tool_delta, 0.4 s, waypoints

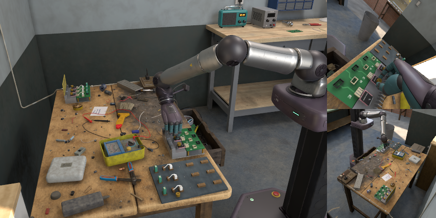R 44 656 1032, 0 100 0, 36 0 -93, 3, tips 15 35 124, 17 60 126, 7 45 70, -10 41 62, -22 41 55. Base. Camera 714, 0 46 89, 100 1 0

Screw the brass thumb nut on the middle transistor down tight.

R500500500500500500505t493497500i507502500m500500500r500500499l500500500 B500500500
